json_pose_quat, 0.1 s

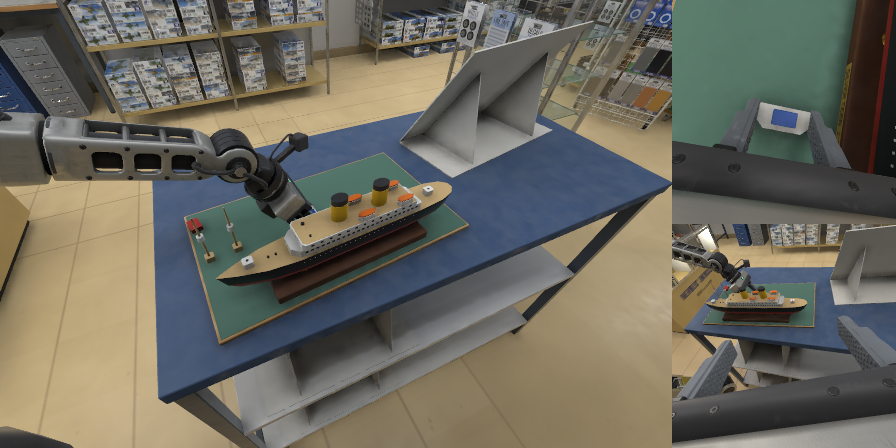R 339 -323 331, 55 74 -40, 82 -57 8, 110. L 523 158 28, 37 -42 -83, -75 -67 0, 51. Base. Head 13 46. Camera 118 18 444, 68 16 -72, 22 -97 0
{"right": {"position": [0.339, -0.323, 0.331], "rotation": [0.223, -0.729, -0.409, -0.501], "gripper": 0.110}, "left": {"position": [0.523, 0.158, 0.028], "rotation": [0.120, 0.873, -0.391, 0.266], "gripper": 0.051}, "base": [0.000, 0.000, 0.000], "head": [0.226, 0.804]}

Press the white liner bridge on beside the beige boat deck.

{"left": {"gripper": 0.041}}
